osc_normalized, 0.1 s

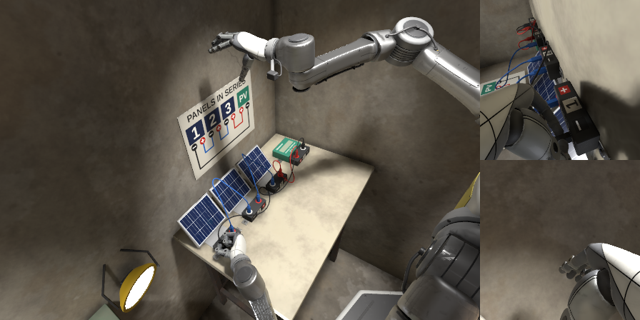R 785 161 596, 73 17 -66, 61 28 74, 104, tips 9 -10 133, 25 112 135, 7 113 135, -11 113 131. L 632 409 49, 87 33 -37, -36 93 -2, 0, tips 18 -40 123, 19 -62 124, 7 -49 68, -11 -46 61. Base. Camera 124 628 915, 61 -43 -66, -64 -76 -10

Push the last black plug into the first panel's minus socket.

[0.000, 0.000, 0.000, 0.000, 0.000, 0.000, -1.00, 0.000, 0.000, 0.000, 0.000, 0.000, 0.000, 0.000, 0.000, 0.000, 0.000, 0.000, 0.000, 0.001, 0.000, 0.005, 0.000, 0.000, 0.000, 1.00, 0.000, 0.000, 0.000, 0.000, 0.000, 0.000, 0.000, 0.000, 0.000, 0.000, 0.000, 0.000, 0.000, 0.000, 0.000]
